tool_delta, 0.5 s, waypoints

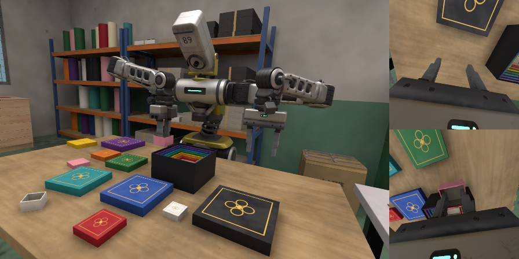R -110 172 717, 0 100 0, 47 0 88, 30. L 208 160 558, 0 100 1, -88 0 47, 61. Base. Camera 1097, 1 19 98, 100 -5 0

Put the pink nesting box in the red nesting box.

R476493479500500464504 L500500500 B500500500
